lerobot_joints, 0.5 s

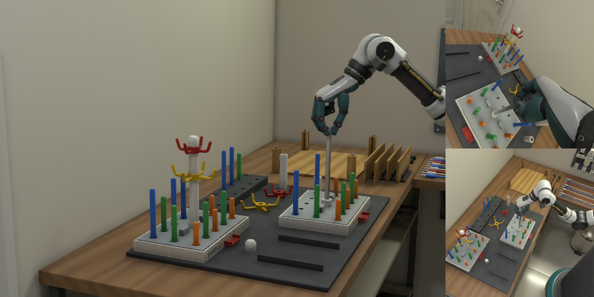R joints 43 7 89 10 -94 -3, 609 -270 232, 1 1 -100, 100 7 1, 2, tips 13 40 124, 24 57 125, 6 57 125, -10 42 56, -22 41 51. Torso joints 440. Base. Camera 850 1311 541, 1 -98 -22, -100 -2 0
{"j1.pos": 42.8, "j2.pos": 7.4, "j3.pos": 89.0, "j4.pos": 10.2, "j5.pos": -94.4, "j6.pos": -3.2, "grip.pos": 2, "thumb_x.pos": 13.5, "thumb_y.pos": 39.7, "thumb_z.pos": 123.5, "index_x.pos": 23.9, "index_y.pos": 57.5, "index_z.pos": 124.6, "middle_x.pos": 6.2, "middle_y.pos": 56.6, "middle_z.pos": 124.9, "ring_x.pos": -10.0, "ring_y.pos": 41.6, "ring_z.pos": 56.3, "little_x.pos": -21.6, "little_y.pos": 40.7, "little_z.pos": 51.2, "t1.pos": 439.5, "forward.pos": 0.0, "left.pos": 0.0, "turn_left.pos": 0.0}

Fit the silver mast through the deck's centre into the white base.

{"j1.pos": 45.5, "j2.pos": -4.3, "j3.pos": 78.9, "j4.pos": -28.2, "j5.pos": -95.0, "j6.pos": 34.7, "grip.pos": 0, "thumb_x.pos": 17.5, "thumb_y.pos": 52.9, "thumb_z.pos": 118.6, "index_x.pos": 22.2, "index_y.pos": 51.2, "index_z.pos": 122.6, "middle_x.pos": 5.8, "middle_y.pos": 49.2, "middle_z.pos": 121.4, "ring_x.pos": -10.5, "ring_y.pos": 42.1, "ring_z.pos": 56.0, "little_x.pos": -21.6, "little_y.pos": 41.6, "little_z.pos": 50.7, "t1.pos": 439.5, "forward.pos": 0.0, "left.pos": 0.0, "turn_left.pos": 0.0}
